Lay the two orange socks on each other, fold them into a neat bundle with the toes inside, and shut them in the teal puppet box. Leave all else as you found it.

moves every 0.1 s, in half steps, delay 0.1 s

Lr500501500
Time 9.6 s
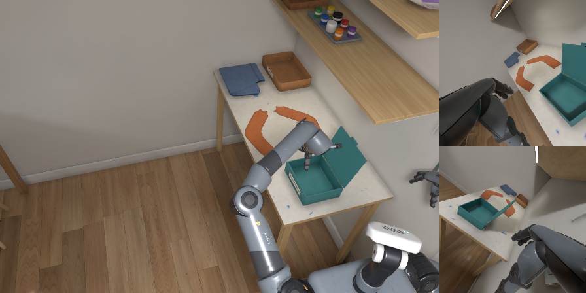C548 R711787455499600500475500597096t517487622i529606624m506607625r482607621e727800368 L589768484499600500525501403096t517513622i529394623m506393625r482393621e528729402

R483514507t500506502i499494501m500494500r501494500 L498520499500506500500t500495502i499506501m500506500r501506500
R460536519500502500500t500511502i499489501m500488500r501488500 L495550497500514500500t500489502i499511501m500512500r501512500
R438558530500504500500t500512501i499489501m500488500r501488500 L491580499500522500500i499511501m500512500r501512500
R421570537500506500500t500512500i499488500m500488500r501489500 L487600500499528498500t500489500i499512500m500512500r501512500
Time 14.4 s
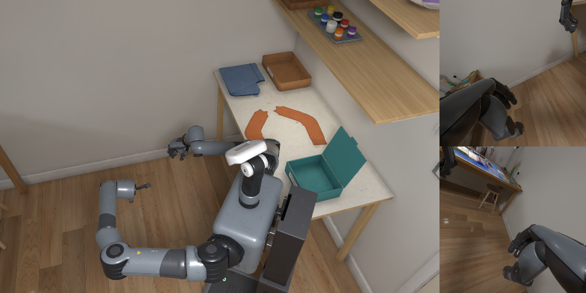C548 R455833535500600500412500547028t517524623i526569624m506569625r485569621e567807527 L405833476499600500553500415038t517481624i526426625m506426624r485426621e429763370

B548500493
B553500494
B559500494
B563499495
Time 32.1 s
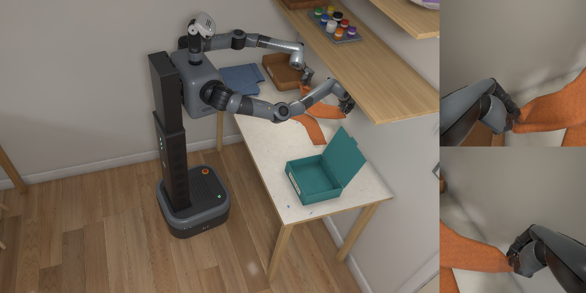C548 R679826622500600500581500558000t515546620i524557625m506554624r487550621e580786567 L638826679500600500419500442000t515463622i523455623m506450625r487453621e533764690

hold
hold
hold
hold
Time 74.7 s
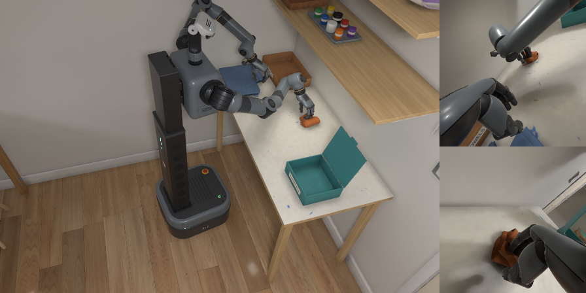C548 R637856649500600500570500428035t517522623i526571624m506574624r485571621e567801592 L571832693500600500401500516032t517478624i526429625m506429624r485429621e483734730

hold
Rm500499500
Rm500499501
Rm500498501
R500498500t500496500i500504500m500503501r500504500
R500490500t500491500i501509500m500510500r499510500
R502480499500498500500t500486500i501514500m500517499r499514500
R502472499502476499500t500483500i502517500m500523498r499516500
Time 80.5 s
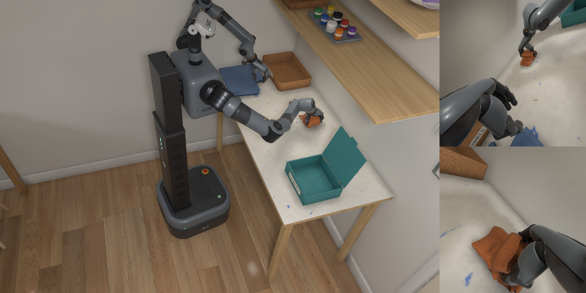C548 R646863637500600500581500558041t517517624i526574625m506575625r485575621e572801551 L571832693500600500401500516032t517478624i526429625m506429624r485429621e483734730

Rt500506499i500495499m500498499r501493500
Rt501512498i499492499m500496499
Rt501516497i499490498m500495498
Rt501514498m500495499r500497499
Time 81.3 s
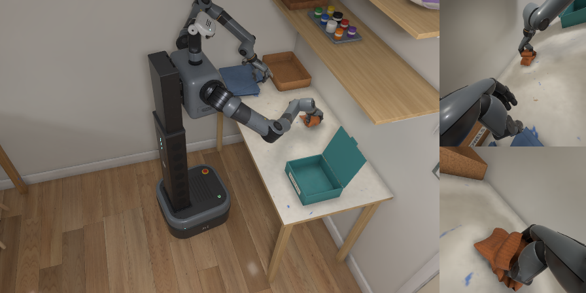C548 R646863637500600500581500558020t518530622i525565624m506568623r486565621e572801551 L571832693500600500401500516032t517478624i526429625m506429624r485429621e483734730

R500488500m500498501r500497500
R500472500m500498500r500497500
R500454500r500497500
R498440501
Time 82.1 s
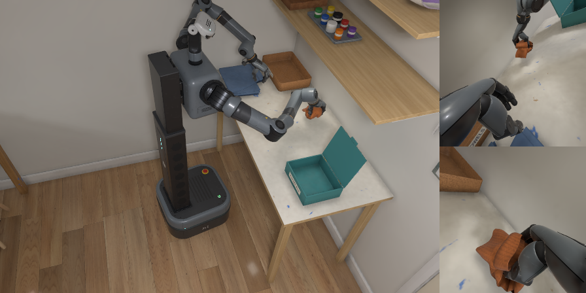C548 R646845637500600500582500558023t517526624i525564624m506566625r486560621e574795547 L571832693500600500401500516032t517478624i526429625m506429624r485429621e483734730

R500440500i500499500m500498500r500498500
R498450501t500502499
R498470501e505484496
R500488500i500498500e503488497
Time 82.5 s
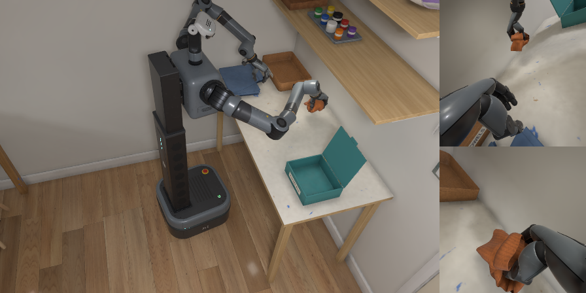C548 R645833637500600500582500558022t517526624i525564625m506565625r486559621e575791546 L571832693500600500401500516032t517478624i526429625m506429624r485429621e483734730

Rm500499500
Ri500499500
hold
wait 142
R481498479500502500500
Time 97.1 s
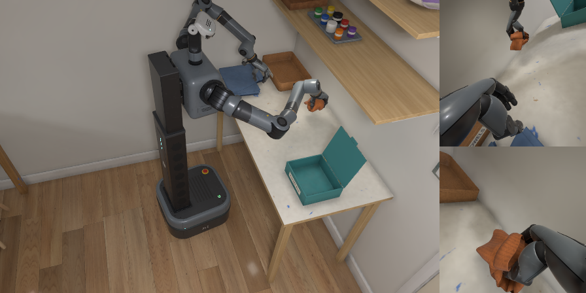C548 R646832637500600500582500558022t517526623i525563625m506565625r486559621e576789546 L571832693500600500401500516032t517478624i526429625m506429624r485429621e483734730

R462496457500506500500
R451496442500508500500
R450494434500508500500
R454494424500508500500
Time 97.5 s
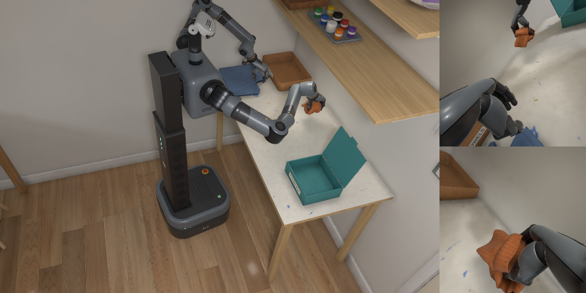C548 R639832629500600500584500555022t517526623i525563625m506565625r486559621e572789536 L571832694500600500401500516032t517478624i526429625m506429624r485429621e483734730

R458496417498508501500
R461496405498510501500
R464496396500510500500e443440417
R470496388500510500500
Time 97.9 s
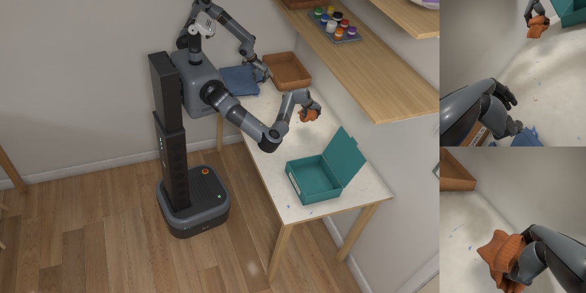C548 R631831611501600500587499549022t517526623i525563625m506565625r486559621e563784519 L571833694500600500401500516032t517478624i526429625m506429624r485429621e483734730

R475496384498512501500
R481498384499512502500
R488500385500512500500
R495502387500512500500
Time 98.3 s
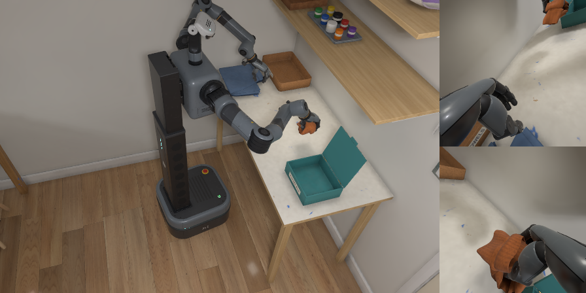C548 R626831585500600500591500541022t517526623i525563625m506565625r486559621e549765503 L571832693500600500401500516032t517478624i526429625m506429624r485429621e483734730

R496506386498510501500
R502508384498510501500
R508512383500512500500
R512518381500510500500
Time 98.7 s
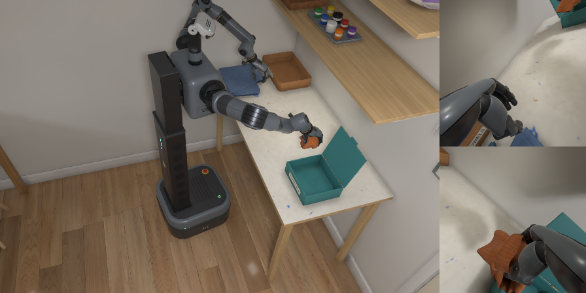C548 R625833560500600500594500533022t517526623i525563625m506565625r486559621e542734508 L571832693500600500401500516032t517478624i526429625m506429624r485429621e483734730

R513528385
R513540398
R511550413
R512558436
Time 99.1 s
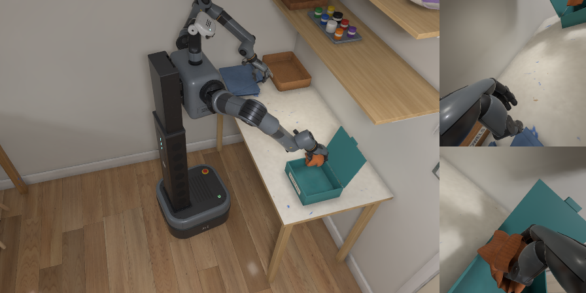C548 R628839536500600500596500529022t517526623i525563625m506565625r486559621e540733507 L571832693500600500401500516032t517478624i526429625m506429624r485429621e483734730

R509562455499502498500
R506564473
R505558488
R503548495
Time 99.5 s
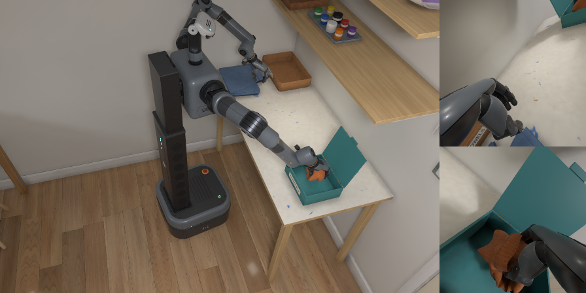C548 R630853526500600500596500529022t517526623i525563625m506565625r486559621e541746502 L571832693500600500401500516032t517478624i526429625m506429624r485429621e483734730

R500538500t500501500
R501518502t500494501i501508501m500508501r499509501
R500502500t500480501i502523501m500522501r498521502
Rt500472500i503531500m500528500r497533500
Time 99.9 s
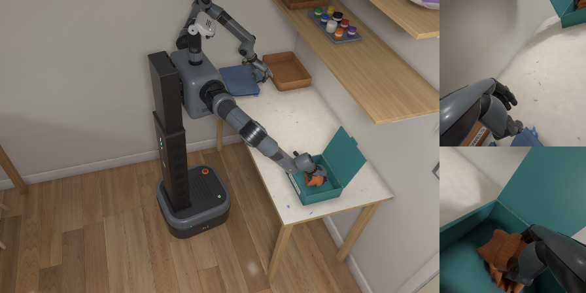C548 R630861525500600500596500528025t517525624i525565625m506566625r486561622e542754500 L571832693500600500401500516032t517478624i526429625m506429624r485429621e483734730

Rt500477499i502525499m500520499
Rm500514499
Rr499508498
hold
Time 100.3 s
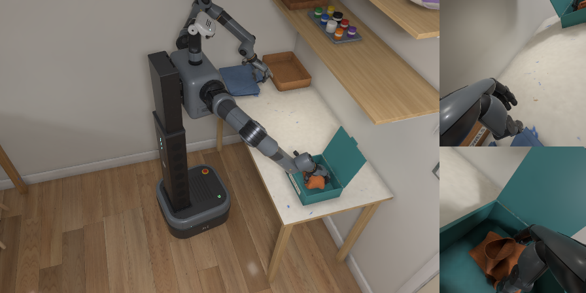C548 R630860525500600500596500528081t517498624i528596625m506594625r483593622e542754500 L571832693500600500401500516032t517478624i526429625m506429624r485429621e483734730

hold
Rr500501500
hold
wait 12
R500496500 L500496500
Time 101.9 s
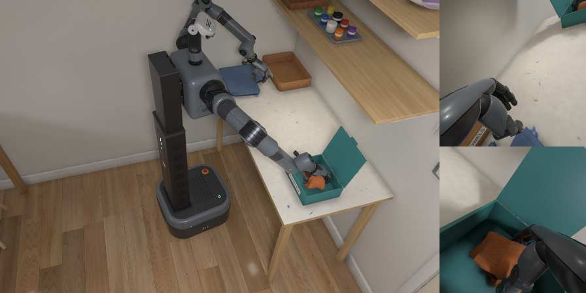C548 R630860525500600500596500528085t517496623i528597625m506598625r483597621e542754500 L571832693500600500401500516032t517478624i526429625m506429624r485429621e483734730

R500486500e505484503 L500486500e501484498
R500474500e505472503 L500474500e504470499
R502460499e502462501 L500462500e502460499
R498452501e501454502 L500452500e496458501
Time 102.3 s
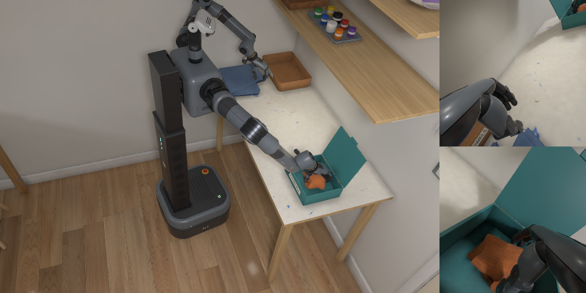C548 R630856525500600500596500528085t517496623i528597625m506598625r483597621e542750500 L571828693500600500401500516032t517478624i526429625m506429624r485429621e483731730

R498450501e501450502 L498450501e494458502
R498452501e501452502 L498452501e498456501
R500454500e501454502 L500456500e500456500
R500460500e500460500 L502460499e502458499
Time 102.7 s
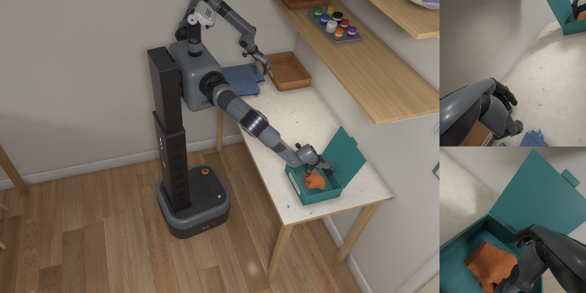C548 R630846525500600500596500528085t517496623i528597625m506598625r483597621e542740501 L571818694500600500401500516032t517478624i526429625m506429624r485429621e482722730

R500460500e500460500 L500460500e502458499
R500460500e500460500 L500460500e500458500
R500458500e501458502 L500458500e500460500
R498460501e500460500 L498460501e498462501
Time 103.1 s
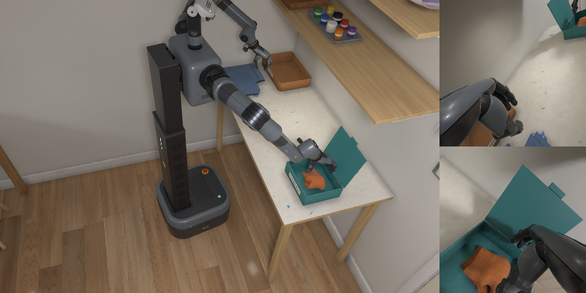C548 R630837525500600500596500528085t517496623i528597625m506598625r483597621e542731501 L571809693500600500401500516032t517478624i526429625m506429624r485429621e482712730

R500460500e500460500 L500460500e500460500
R500462500e502462499 L500462500e502460499
R500462500e500460500 L500460500e502460499
R500460500e500460500 L500460500e500460500
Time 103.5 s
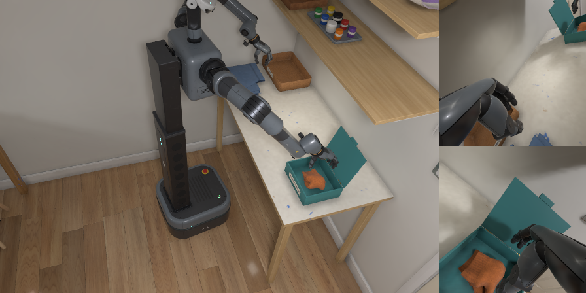C548 R630828525500600500596500528085t517496623i528597625m506598625r483597621e542722501 L571800693500600500401500516032t517478624i526429625m506429624r485429621e482704730

R500460500e500460500 L500462500e500460500
R500468500e502468499 L498470501e504464501
R500482500e501482498 L500482500e506472500
hold
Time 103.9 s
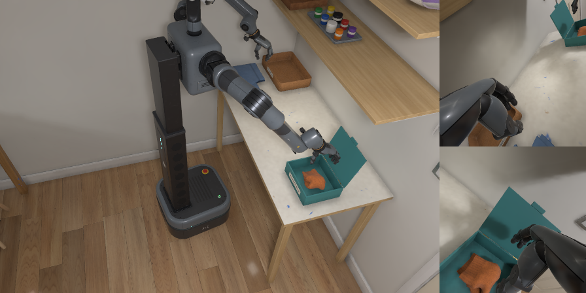C548 R630820525500600500596500528085t517496623i528597625m506598625r483597621e542714501 L571793693500600500401500516032t517478624i526429625m506429624r485429621e483695730

L500500500
hold
hold
hold
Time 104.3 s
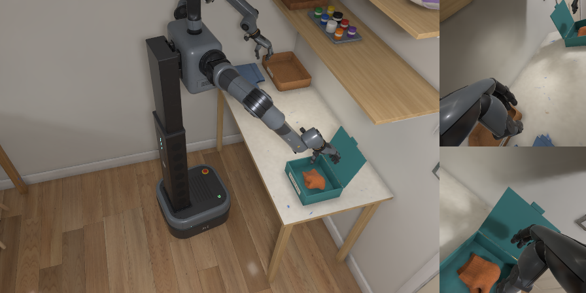C548 R630821525500600500596500528085t517496623i528597625m506598625r483597621e542714500 L571793693500600500401500516032t517478624i526429625m506429624r485429621e483694730

R500492506501498498500t500506501i500496500m500497500r500495500
R500482508502498493500t500511501i499491500m500491500r501490500
R499480504503498491500t500512500i499489500m500489500r501488500
R499478502503500491500t500510500i499489500m500489500r501488500
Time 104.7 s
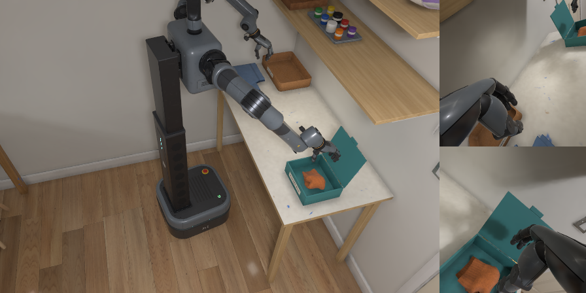C548 R631818526504600501596496529072t517503624i528591625m506592625r484590621e540714500 L571793694500600500401500516032t517478624i526429625m506429624r485429621e483694730

R501476502503500491500t500509500i499489500m500488500r501488500
R501476502503500491500t500510500i499489500m500488500r501488500
R507468504505500484500t500509500i499490500m500489500r500495500
R521442506508500470500t500508500i499494500r500495500
